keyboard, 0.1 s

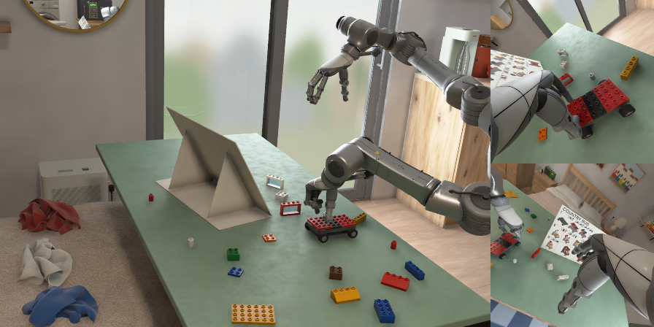R 299 415 1777, 0 100 0, -93 0 -37, 104, tips 9 -10 133, 25 112 135, 7 113 135, -11 113 131. L 257 686 1467, 0 100 0, 38 0 -92, 20, tips 15 -25 122, 17 -74 124, 7 -47 80, -11 -44 71. Base. Camera 749, 2 34 94, 100 -6 0

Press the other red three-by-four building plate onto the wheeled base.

L> f1 x2 index 0 1 0 middle 1 1 0 ring 0 0 1
